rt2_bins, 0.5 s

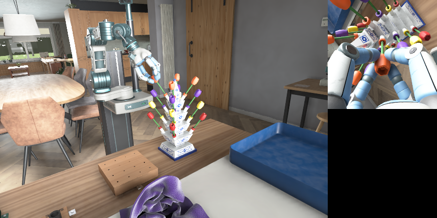R 549 -38 1134, 37 38 -85, -93 8 -37, 21, tips 0 -19 157, 19 0 157, 0 21 157, -21 0 157. Base. Camera 1374 -551 1306, -78 53 -32, 58 82 -5

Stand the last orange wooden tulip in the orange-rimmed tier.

0 131 130 122 129 129 129 245 128 128 128 128 128 128 127 128 127 128 128 127 128 128 128
